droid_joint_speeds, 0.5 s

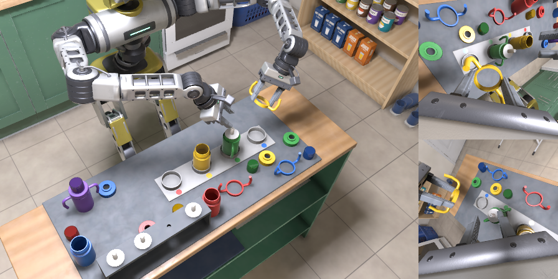R joints 107 16 -103 84 -70 48 24, 511 82 213, 21 55 -81, 68 -68 -29, 40. L joints 109 55 -110 84 -52 75 -9, 493 239 188, 0 -49 -87, -53 -74 41, 57. Torso joints 391. Base. Camera 1141 -494 1185, -48 38 -79, 58 81 4

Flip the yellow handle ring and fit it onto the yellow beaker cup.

[-0.75, 0.45, 0.85, 0.04, 0.52, -0.10, -1.93, 0.31, -0.33, -0.09, 0.29, -0.12, 1.09, -0.35, 0.15, 0.57, -0.005, 0.000, 0.000, 0.000]
